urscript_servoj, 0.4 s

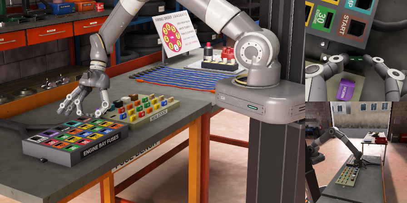R joints 62 49 -7 88 21 64 -56, 393 -503 9, 36 23 -90, 58 -82 2, 26, tips 0 -27 175, 30 112 167, 0 23 178, -30 112 167. Torso joints 773. Base. Camera 1146 989 563, -55 -79 -29, -82 58 -2
servoj([1.0901, 0.8497, -0.1272, 1.5427, 0.3590, 1.1215, -0.9784])
rq_move(211)
set_thumb([0.000, -0.027, 0.175])
set_index([0.030, 0.112, 0.167])
set_middle([0.000, 0.023, 0.178])
set_ring([-0.030, 0.112, 0.167])
set_torso([0.773])
set_base([0.000, 0.000, 0.0000])

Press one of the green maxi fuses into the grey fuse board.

servoj([1.0801, 0.8103, -0.1387, 1.5443, 0.3278, 1.1615, -0.9621])
rq_move(236)
set_thumb([0.000, -0.023, 0.174])
set_index([0.030, 0.103, 0.173])
set_middle([0.000, 0.017, 0.176])
set_ring([-0.030, 0.102, 0.172])
set_base([0.000, 0.000, -0.0003])
